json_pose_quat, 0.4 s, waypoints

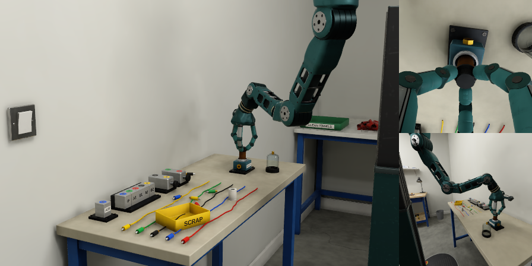R 454 -334 101, 0 0 -100, -88 48 0, 24, tips 0 -21 153, 17 10 153, -17 10 153. Base. Camera -99 1541 519, 36 -91 -18, -93 -37 0
{"arm": {"position": [0.454, -0.334, 0.101], "rotation": [0.001, -0.510, 0.860, 0.000], "gripper": 0.024, "thumb": [0.000, -0.021, 0.153], "index": [0.017, 0.010, 0.153], "middle": [-0.017, 0.010, 0.153]}, "base": [0.000, 0.000, 0.000]}

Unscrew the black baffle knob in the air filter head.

{"arm": {"rotation": [-0.001, -0.694, 0.720, -0.002], "gripper": 0.006, "thumb": [0.000, -0.013, 0.149], "index": [0.007, 0.003, 0.148], "middle": [-0.007, 0.004, 0.148]}, "base": [0.000, 0.000, -0.001]}
